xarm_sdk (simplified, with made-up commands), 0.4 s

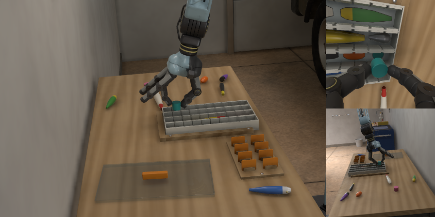R 606 -219 85, 22 -17 -96, 91 -32 26, 27, tips 0 -28 176, 30 114 166, 0 22 178, -30 114 166. Camera 1319 1208 723, -39 -84 -38, -89 45 -7
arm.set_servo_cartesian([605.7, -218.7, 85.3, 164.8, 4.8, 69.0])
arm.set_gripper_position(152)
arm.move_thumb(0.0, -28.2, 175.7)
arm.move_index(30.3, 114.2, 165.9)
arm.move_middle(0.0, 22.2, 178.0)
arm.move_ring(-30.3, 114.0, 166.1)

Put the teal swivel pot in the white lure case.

arm.set_servo_cartesian([600.5, -217.2, 83.2, 165.2, 5.1, 67.2])
arm.set_gripper_position(68)
arm.move_thumb(0.0, -25.5, 175.0)
arm.move_index(30.3, 114.4, 165.9)
arm.move_middle(0.0, 17.2, 176.7)
arm.move_ring(-30.3, 114.8, 165.9)
